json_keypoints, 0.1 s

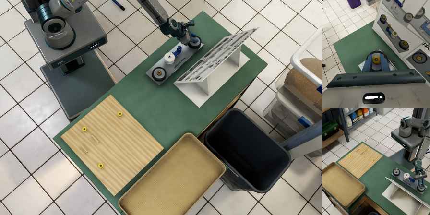R 436 620 74, 23 68 -70, 94 -33 -1, 22. Base. Camera 1082 -72 1486, -27 21 -94, 53 84 4
{"arm": {"points": [407.9, 538.7, 158.0, 415.9, 626.8, 74.2, 455.4, 612.9, 73.8]}, "base": [0.0, 0.0, 0.000]}

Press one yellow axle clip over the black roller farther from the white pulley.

{"arm": {"points": [408.1, 538.3, 160.0, 425.9, 622.7, 75.9, 446.0, 615.6, 75.7]}}
